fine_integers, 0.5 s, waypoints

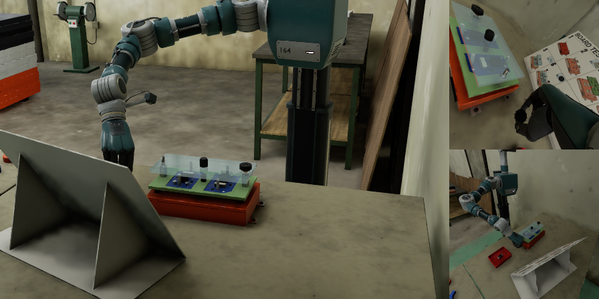R 625 -238 71, 1 -1 -100, 69 72 0, 14, tips 14 25 124, 15 64 125, 7 43 64, -10 41 57, -22 41 51. Base. Camera 1604 543 624, -83 -43 -37, -46 89 0
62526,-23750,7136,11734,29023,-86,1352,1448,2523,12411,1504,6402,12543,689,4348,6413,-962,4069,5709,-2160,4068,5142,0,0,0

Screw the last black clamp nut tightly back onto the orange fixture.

61043,-20631,16906,11792,29024,-119,0,1594,3815,12111,1737,5138,12118,688,4442,6318,-1011,4248,5596,-2119,4051,5174,-11,3,1
